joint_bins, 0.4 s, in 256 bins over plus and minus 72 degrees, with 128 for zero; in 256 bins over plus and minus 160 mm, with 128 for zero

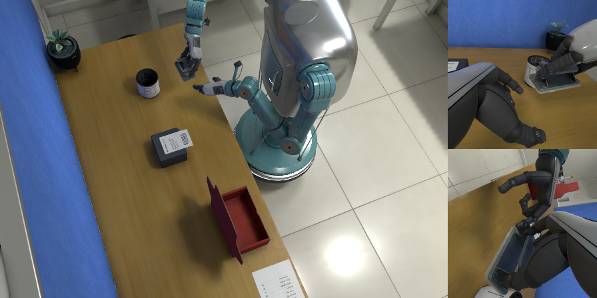R joints 65 50 -61 125 71 -57 -41, 469 -102 154, 49 7 -87, -14 99 0, 45, tips 13 9 126, 19 92 126, 6 45 62. L joints 14 13 -42 136 0 -73 77, 409 -23 125, 14 -73 -67, -98 -19 1, 49, tips 15 -3 124, 15 -90 126, 6 -44 74. Torso joints 241. Base. Camera 670 928 1600, -16 -40 -90, -97 25 6

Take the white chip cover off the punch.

110 126 120 117 114 146 118 82 127 121 131 127 135 131 128 128 127 131 132 130 103 134 152 122 130 128 128 128 128 128 128 128 128 128 128 128 128 128
